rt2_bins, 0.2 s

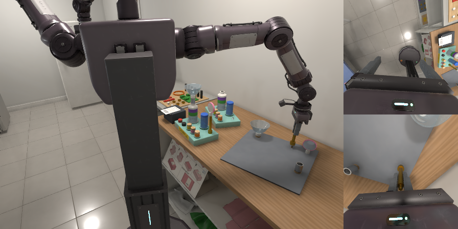R 71 -749 103, 0 0 -100, 91 -41 0, 13. L 483 250 507, 0 0 -100, 0 -100 0, 110. Base. Camera -730 -56 662, 89 -9 -44, -12 -99 -5

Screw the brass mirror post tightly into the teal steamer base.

0 145 139 150 128 128 147 254 128 128 128 128 128 128 0 128 128 128
